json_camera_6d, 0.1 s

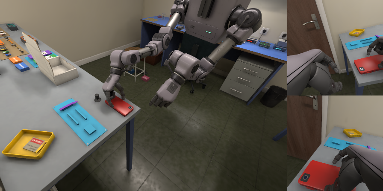R -138 30 685, 24 87 43, -70 46 -54, 39, tips 15 9 124, 24 83 126, 5 43 74, -11 40 66, -27 38 59. L 49 31 620, -40 56 72, 46 -56 69, 12, tips 15 -27 124, 22 -66 125, 5 -43 75, -11 -40 66, -27 -38 59. Base. Camera 521, 8 -74 -67
{"right": {"position": [-0.138, 0.030, 0.685], "rotation": [0.671, 0.169, -0.722, -0.701, 0.462, -0.543], "gripper": 0.039, "thumb": [0.015, 0.009, 0.124], "index": [0.024, 0.083, 0.126], "middle": [0.005, 0.043, 0.074], "ring": [-0.011, 0.040, 0.066], "little": [-0.027, 0.038, 0.059]}, "left": {"position": [0.049, 0.031, 0.620], "rotation": [-0.791, -0.611, 0.030, 0.459, -0.561, 0.689], "gripper": 0.012, "thumb": [0.015, -0.027, 0.124], "index": [0.022, -0.066, 0.125], "middle": [0.005, -0.043, 0.075], "ring": [-0.011, -0.040, 0.066], "little": [-0.027, -0.038, 0.059]}, "base": [0.000, 0.000, 0.000]}

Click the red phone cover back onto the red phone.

{"right": {"position": [-0.148, 0.031, 0.673], "rotation": [0.664, 0.160, -0.731, -0.719, 0.407, -0.563], "gripper": 0.038, "thumb": [0.015, 0.010, 0.124], "index": [0.024, 0.083, 0.126], "middle": [0.005, 0.043, 0.074], "ring": [-0.011, 0.040, 0.066], "little": [-0.027, 0.038, 0.059]}, "left": {"position": [0.049, 0.031, 0.620], "rotation": [-0.791, -0.611, 0.029, 0.459, -0.561, 0.689], "gripper": 0.013, "thumb": [0.015, -0.027, 0.125], "index": [0.022, -0.066, 0.125], "middle": [0.005, -0.043, 0.075], "ring": [-0.012, -0.040, 0.066], "little": [-0.026, -0.037, 0.059]}, "base": [0.000, 0.000, 0.000]}
